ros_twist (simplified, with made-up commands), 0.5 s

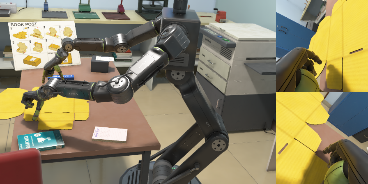R 671 -114 34, -10 -3 -99, 97 22 -11, 65, tips 15 -7 124, 15 101 125, 6 44 74, -10 40 66, -22 39 60. L 656 274 35, 37 8 -92, -64 74 -19, 51, tips 15 -2 125, 15 -92 125, 6 -43 74, -10 -40 67, -21 -39 59. Base. Camera 138 1577 762, 3 -91 -40, -100 -6 8

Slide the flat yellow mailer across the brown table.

right_twist: {linear: {x: -0.002, y: 0.001, z: -0.025}, angular: {x: 0.00, y: 0.00, z: -0.01}}
right_gripper: {position: 0.064}
right_thumb: {thumb_x: 0.000, thumb_y: 0.000, thumb_z: 0.000}
right_index: {index_x: 0.000, index_y: 0.000, index_z: 0.000}
right_middle: {middle_x: 0.000, middle_y: 0.000, middle_z: 0.000}
right_ring: {ring_x: 0.000, ring_y: 0.000, ring_z: 0.000}
right_little: {little_x: 0.000, little_y: 0.000, little_z: 0.000}
left_twist: {linear: {x: -0.001, y: -0.001, z: -0.025}, angular: {x: 0.00, y: 0.00, z: 0.00}}
left_gripper: {position: 0.051}
left_thumb: {thumb_x: 0.000, thumb_y: 0.000, thumb_z: 0.000}
left_index: {index_x: 0.000, index_y: 0.000, index_z: 0.000}
left_middle: {middle_x: 0.000, middle_y: 0.000, middle_z: 0.000}
left_ring: {ring_x: 0.000, ring_y: 0.000, ring_z: 0.000}
left_little: {little_x: 0.000, little_y: 0.000, little_z: 0.000}
cmd_vel: {linear: {x: 0.000, y: 0.000}, angular: {z: 0.000}}
